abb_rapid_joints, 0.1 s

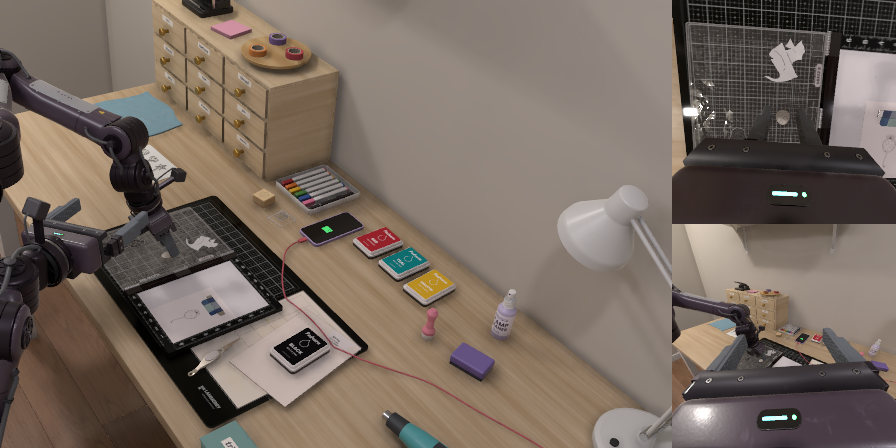R joints 36 16 -24 144 -65 -23 -102, 318 111 390, 23 97 -7, 97 -22 13, 110. L joints 90 119 -107 132 -63 -25 -41, 286 474 42, 26 20 -94, 67 -74 3, 36. Torso joints 642. Camera 722 -784 1104, -5 80 -60, 99 14 9
T_ROB_R: MoveAbsJ [35.6,16.1,-24.5,144.0,-65.2,-22.7,-102.5], vmax, fine, tool0;
T_ROB_R: g_MoveTo 110.0;
T_ROB_L: MoveAbsJ [89.5,119.3,-106.6,131.9,-62.8,-25.2,-40.8], vmax, fine, tool0;
T_ROB_L: g_MoveTo 36.1;
Set_torso [642.3];

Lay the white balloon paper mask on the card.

T_ROB_L: MoveAbsJ [89.1,119.0,-107.6,131.7,-61.4,-25.7,-41.2], vmax, fine, tool0;
